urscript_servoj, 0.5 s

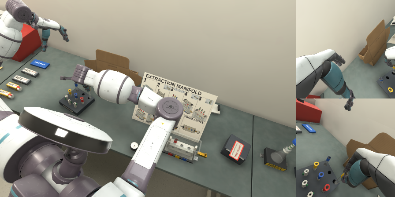R joints 129 -7 -88 101 56 -80 75, 554 406 135, 4 2 -100, 81 58 4, 0, tips 21 44 153, 24 73 155, 9 54 79. L joints 34 77 46 107 82 -99 8, 547 639 321, 0 0 -100, -100 0 0, 119, tips 21 14 152, 30 -130 154, 6 -130 154. Torso joints 283. Camera 39 -313 1063, 56 33 -76, 61 -78 11
servoj([2.2578, -0.1264, -1.5273, 1.7578, 0.9710, -1.3980, 1.3154]) # right
rq_move(255) # right
set_thumb([0.021, 0.044, 0.153]) # right
set_index([0.024, 0.073, 0.155]) # right
set_middle([0.009, 0.054, 0.079]) # right
servoj([0.6004, 1.3474, 0.7997, 1.8693, 1.4363, -1.7291, 0.1373]) # left
rq_move(0) # left
set_thumb([0.021, 0.014, 0.152]) # left
set_index([0.030, -0.130, 0.154]) # left
set_middle([0.006, -0.130, 0.154]) # left
set_torso([0.283])

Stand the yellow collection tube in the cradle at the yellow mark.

servoj([2.3257, 0.1081, -1.4832, 1.9506, 1.0900, -1.3458, 1.2075]) # right
set_thumb([0.023, 0.062, 0.147]) # right
set_index([0.027, 0.054, 0.148]) # right
set_middle([0.009, 0.056, 0.079]) # right
servoj([0.6011, 1.3471, 0.8007, 1.8690, 1.4363, -1.7300, 0.1367]) # left
